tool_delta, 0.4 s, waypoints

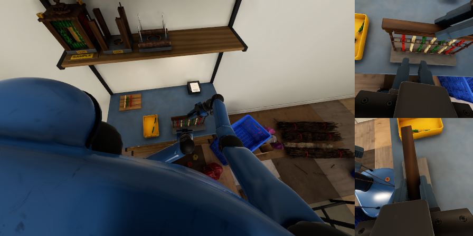R 91 739 433, -70 71 -10, -15 0 99, 24. L 41 721 321, -3 71 70, 100 0 4, 20. Base. Camera 919, 0 87 49, 100 0 0

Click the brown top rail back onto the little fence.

R500500500500500500531 L500500500 B500500500
